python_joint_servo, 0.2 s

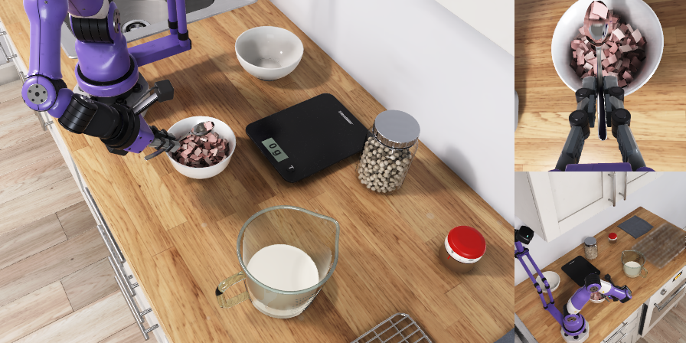R joints 34 24 118 -58 55 103, 230 23 92, -11 66 -74, 99 1 -13, 6. Camera 813 -199 770, -51 37 -78, 53 85 5
arm.servo_j([0.585, 0.416, 2.058, -1.018, 0.957, 1.799])
arm.gripper.move(0.006)

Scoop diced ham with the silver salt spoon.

arm.servo_j([0.615, 0.454, 2.028, -1.087, 0.970, 1.827])
arm.gripper.move(0.000)
